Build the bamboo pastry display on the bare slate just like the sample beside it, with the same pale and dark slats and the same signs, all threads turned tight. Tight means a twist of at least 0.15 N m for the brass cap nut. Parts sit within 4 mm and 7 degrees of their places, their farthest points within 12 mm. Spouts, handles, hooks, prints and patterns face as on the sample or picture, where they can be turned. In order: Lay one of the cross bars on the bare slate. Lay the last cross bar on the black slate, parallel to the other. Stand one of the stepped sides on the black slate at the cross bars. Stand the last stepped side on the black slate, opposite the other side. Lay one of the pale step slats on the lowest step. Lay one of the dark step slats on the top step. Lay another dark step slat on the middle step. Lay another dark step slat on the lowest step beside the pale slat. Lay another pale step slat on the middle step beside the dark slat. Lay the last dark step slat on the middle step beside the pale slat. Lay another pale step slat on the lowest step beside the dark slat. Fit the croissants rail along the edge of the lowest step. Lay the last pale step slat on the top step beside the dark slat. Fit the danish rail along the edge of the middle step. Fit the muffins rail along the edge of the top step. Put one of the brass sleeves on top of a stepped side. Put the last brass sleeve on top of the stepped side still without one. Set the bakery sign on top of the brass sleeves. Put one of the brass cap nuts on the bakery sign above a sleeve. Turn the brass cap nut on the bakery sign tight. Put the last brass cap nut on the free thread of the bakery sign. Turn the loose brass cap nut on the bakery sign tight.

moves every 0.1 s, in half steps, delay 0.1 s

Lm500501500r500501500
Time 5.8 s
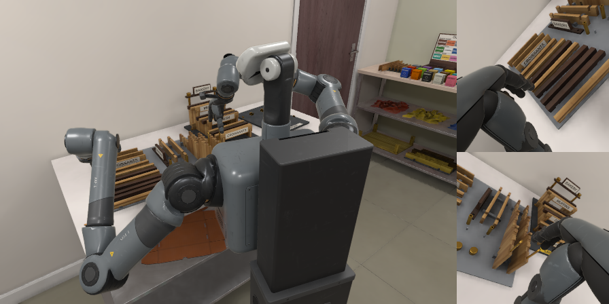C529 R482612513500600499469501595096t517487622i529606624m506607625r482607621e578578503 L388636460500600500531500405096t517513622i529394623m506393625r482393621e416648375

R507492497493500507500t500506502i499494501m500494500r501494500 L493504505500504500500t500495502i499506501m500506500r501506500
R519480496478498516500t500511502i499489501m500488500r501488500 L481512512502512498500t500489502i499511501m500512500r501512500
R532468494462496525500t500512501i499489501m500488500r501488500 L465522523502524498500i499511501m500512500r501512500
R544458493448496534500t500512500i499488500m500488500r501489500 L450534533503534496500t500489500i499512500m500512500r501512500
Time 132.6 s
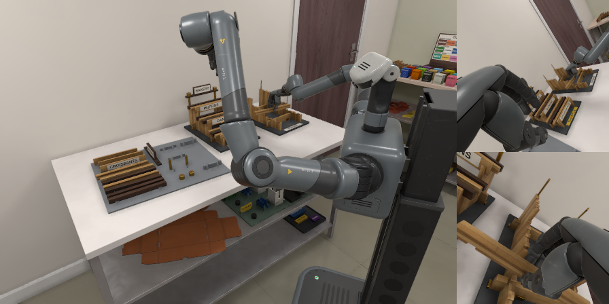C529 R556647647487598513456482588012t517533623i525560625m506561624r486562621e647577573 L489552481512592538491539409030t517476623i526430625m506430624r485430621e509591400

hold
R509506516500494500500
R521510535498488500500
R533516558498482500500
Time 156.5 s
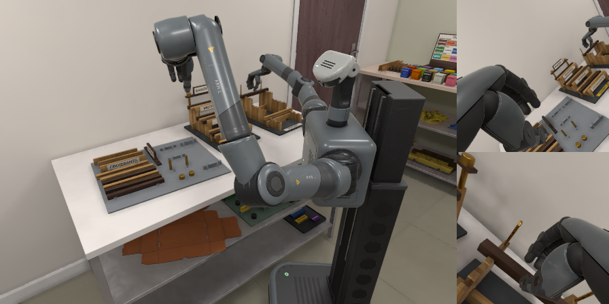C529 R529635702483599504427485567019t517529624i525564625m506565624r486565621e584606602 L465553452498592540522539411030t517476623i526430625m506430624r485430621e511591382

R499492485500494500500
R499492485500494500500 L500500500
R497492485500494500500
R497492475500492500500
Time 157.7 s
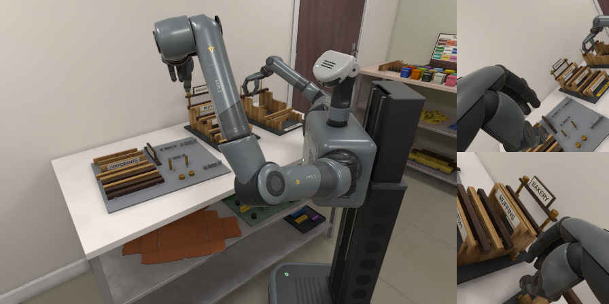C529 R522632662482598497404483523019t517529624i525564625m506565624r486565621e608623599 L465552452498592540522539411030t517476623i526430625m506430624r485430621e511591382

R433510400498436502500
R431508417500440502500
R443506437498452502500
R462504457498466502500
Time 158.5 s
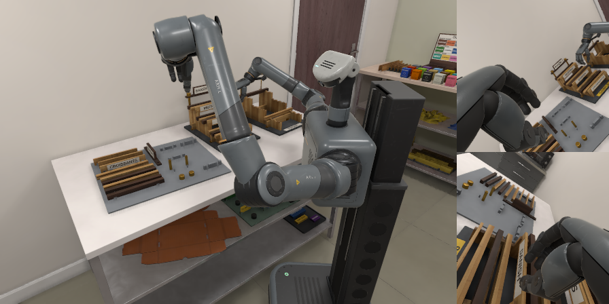C529 R503634635484598485409480463019t517529624i525564625m506565624r486565621e597621602 L465553452498592540522539411030t517476623i526430625m506430624r485430621e511591382

hold
hold
B501500502
B504500510
B509500525
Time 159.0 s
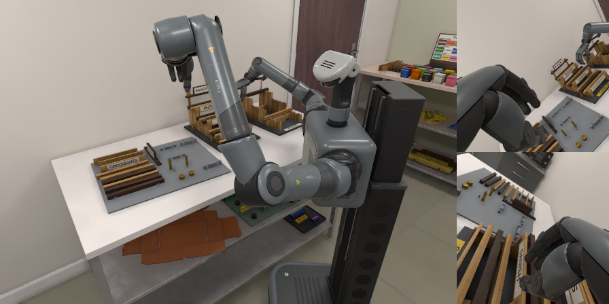C529 R503634635484598485409480463019t517529624i525564625m506565624r486565621e597621602 L465552452498592540522539411030t517476623i526430625m506430624r485430621e511591382

R495502497 B515501541
L495502495 B520501555
R493500494502498500500 L495502493 B524501564
R496498497 B527502570
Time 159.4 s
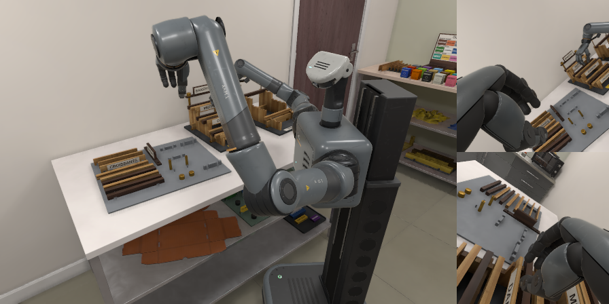C529 R476634622486598483415479452019t517529624i525564625m506565624r486565621e578621601 L462552436493592539533539414030t517476623i526430625m506430624r485430621e515591374

L500500498 B528502575
B528502574
R500498498 B527502570
B524502564
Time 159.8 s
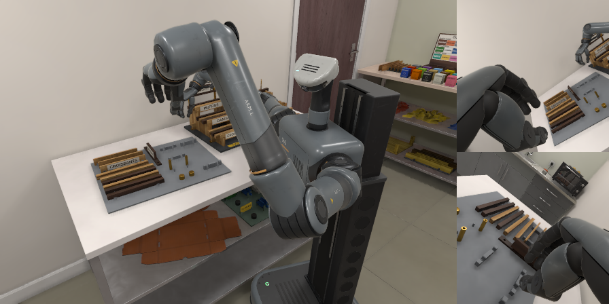C529 R435634592490598481428479434019t517529624i525564625m506565624r486565621e539621595 L461553407485592537551539423030t517476623i526430625m506430624r485430621e526591359

B520502554
B516501540
R505498505 B511501526
L501498506 B505501512
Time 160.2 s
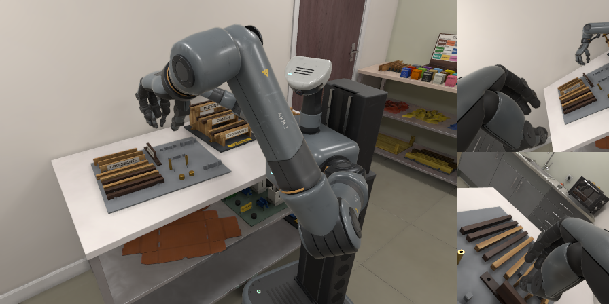C529 R410634566493598480439480424019t517529624i525564625m506565624r486565621e510621584 L465553387479592535562539432030t517476623i526430625m506430624r485430621e538591349

R505500507
hold
hold
hold
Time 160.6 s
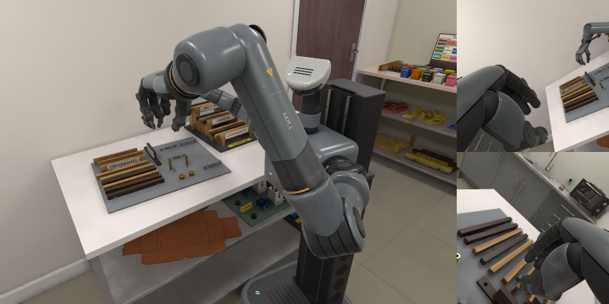C529 R409634565493598479439479423019t517529624i525564625m506565624r486565621e507621582 L465552387479592534563539433030t517476623i526430625m506430624r485430621e539591348

hold
hold
hold
R495508476500494500500 B500500500
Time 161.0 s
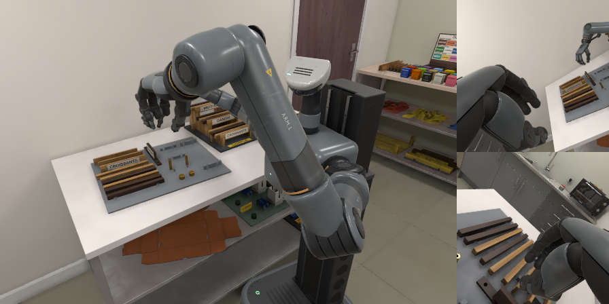C529 R409634565493598479439479423019t517529624i525564625m506565624r486565621e507621582 L465552387479592534563539433030t517476623i526430625m506430624r485430621e539591348

R486516448500488500500
R477526414500478502500
R473534390500470502500
R471538382498464502500
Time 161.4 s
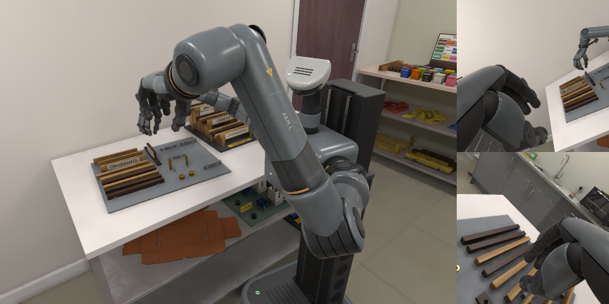C529 R406638552495598479449479417019t517529624i525564625m506565624r486565621e504621581 L465552387479592534563539433030t517476623i526430625m506430624r485430621e539591348

R471538384498458502500
R474534399498456502500
R477528414498456502500
R478526418496454501500
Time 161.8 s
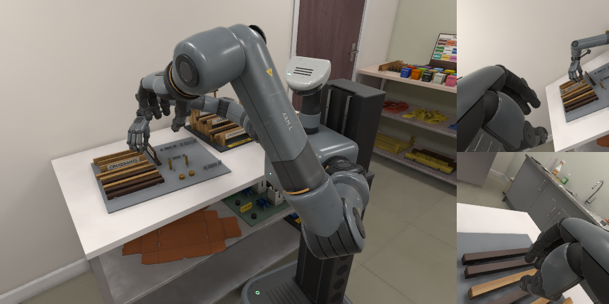C529 R401646529501597477477478405019t517529624i525564625m506565624r486565621e491618575 L465552387479592534563539433030t517476623i526430625m506430624r485430621e539591348

R478530416496446499500
R475534411496438499500
R476540409496432501500
R479550414498434502500
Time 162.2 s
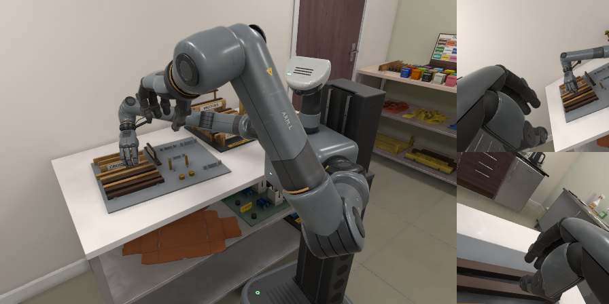C529 R396653511512596476518474405019t517529624i525564625m506565624r486565621e471627558 L465552387479592534563539433030t517476623i526430625m506430624r485430621e539591348

R485552432500448500500
R494546460500470500500
R499532485500488500500
R500516500
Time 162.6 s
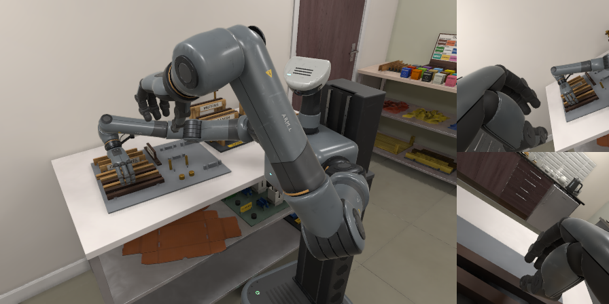C529 R394663498519596480548473416019t517529624i525564625m506565624r486565621e457627533 L465553386479592534563539433030t517476623i526430625m506430624r485430621e539591348

R498504502500500502500
hold
hold
R500512500
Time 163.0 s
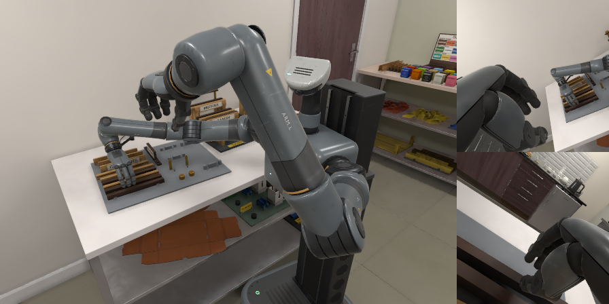C529 R393664499519596480549474417019t517529624i525564625m506565624r486565621e456627532 L465552387479592534563539433030t517476623i526430625m506430624r485430621e539591348

R498524498
R498528498
R501522496
R505516495
